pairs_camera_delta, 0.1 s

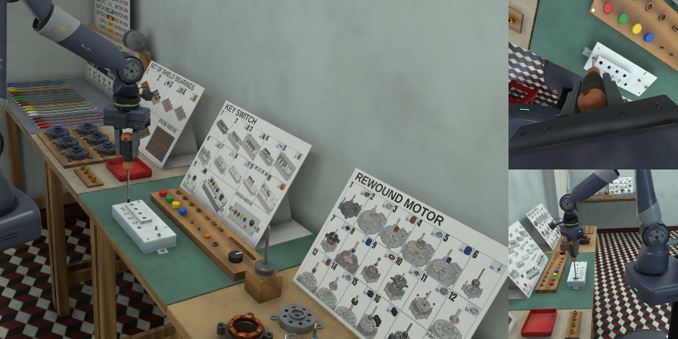R -334 -48 1504, -7 92 38, 98 14 -15, 33. Base. Camera 747, 8 -92 -38

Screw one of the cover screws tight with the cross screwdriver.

position x=+3 y=-13 z=-7 rotation rx=+0.3 ry=-3.5 rz=-1.4 grip=-33 | base forward=+0 left=+0 turn_left=+0.0
